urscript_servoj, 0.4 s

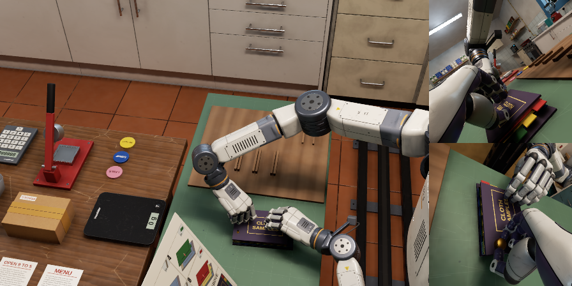R joints 77 26 -98 53 118 -96 -129, 554 -200 24, 0 -1 -100, -90 44 -1, 6, tips 17 31 106, 18 62 107, 6 44 70, -10 40 63, -21 39 56. L joints 17 4 -72 101 -52 -53 67, 444 -180 50, 63 -31 -71, -64 31 -70, 15, tips 15 -33 124, 21 -62 126, 4 -62 125, -12 -63 122, -28 -65 109. Torso joints 688. Base. Camera 378 761 1304, 17 -69 -71, -98 -20 -4
servoj([1.3457, 0.4525, -1.7050, 0.9200, 2.0514, -1.6685, -2.2490]) # right
rq_move(238) # right
set_thumb([0.017, 0.031, 0.106]) # right
set_index([0.018, 0.062, 0.107]) # right
set_middle([0.006, 0.044, 0.070]) # right
set_ring([-0.010, 0.040, 0.063]) # right
set_little([-0.021, 0.039, 0.056]) # right
servoj([0.2950, 0.0698, -1.2586, 1.7710, -0.9003, -0.9306, 1.1758]) # left
rq_move(216) # left
set_thumb([0.015, -0.033, 0.124]) # left
set_index([0.021, -0.062, 0.126]) # left
set_middle([0.004, -0.062, 0.125]) # left
set_ring([-0.012, -0.063, 0.122]) # left
set_little([-0.028, -0.065, 0.109]) # left
set_torso([0.688])
set_base([0.000, 0.000, 0.0000])

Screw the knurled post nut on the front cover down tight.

servoj([1.3094, 0.7324, -1.6628, 1.2443, 2.1484, -1.1469, -1.5316]) # right
rq_move(255) # right
set_thumb([0.019, 0.039, 0.103]) # right
set_index([0.020, 0.054, 0.104]) # right
set_middle([0.006, 0.044, 0.066]) # right
set_ring([-0.009, 0.040, 0.059]) # right
set_little([-0.021, 0.039, 0.053]) # right
servoj([0.2943, 0.0707, -1.2585, 1.7454, -0.9046, -0.9235, 1.1875]) # left
rq_move(152) # left
set_thumb([0.013, -0.009, 0.127]) # left
set_index([0.021, -0.063, 0.126]) # left
set_ring([-0.012, -0.064, 0.122]) # left
set_base([0.000, 0.000, -0.0002])
